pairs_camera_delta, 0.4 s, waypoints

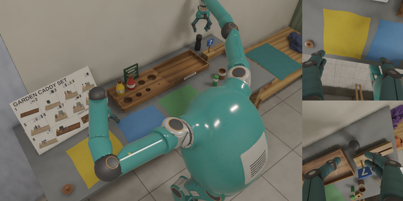R 325 -468 1865, 1 66 75, 97 -19 16, 58, tips 0 -38 145, 12 36 146, -12 37 146. L -209 135 1291, 0 66 75, 73 -51 45, 126, tips 0 75 145, 12 -74 147, -12 -74 147. Base. Camera 2074, 0 -67 -74

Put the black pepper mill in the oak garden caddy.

R: position x=+0 y=+0 z=+0 grip=+1 thumb thumb_x=+0 thumb_y=+0 thumb_z=+0 index index_x=+0 index_y=+0 index_z=+0 middle middle_x=+0 middle_y=+0 middle_z=+0 | L: position x=+0 y=+0 z=+0 | base forward=-2 left=-23 turn_left=+1.2
